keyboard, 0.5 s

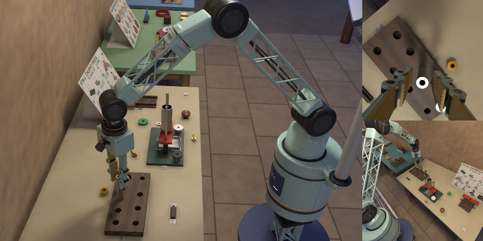R -202 1046 1094, 0 100 0, -69 0 72, 44. Base. Camera 1185, 2 57 82, 100 -4 0

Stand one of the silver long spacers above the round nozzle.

> f3 x40
